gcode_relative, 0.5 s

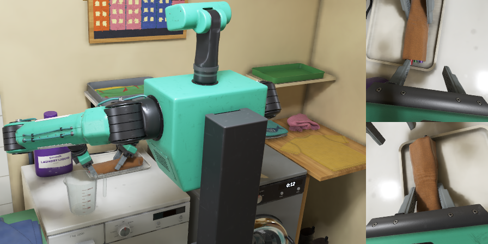R 703 42 27, -2 58 -81, 100 -1 -4, 44. L 659 170 60, 20 -44 -87, -97 2 -24, 70. Base. Camera -1005 691 991, 80 -47 -38, -49 -87 5

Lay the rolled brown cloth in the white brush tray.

T1 G91 G1 X-0.8 Y-1.0 Z8.0 A-0.2 B-2.2 C0.0 S39.5
T2 G91 G1 X-0.1 Y6.7 Z2.7 A-1.0 B-0.1 C0.0 S69.8
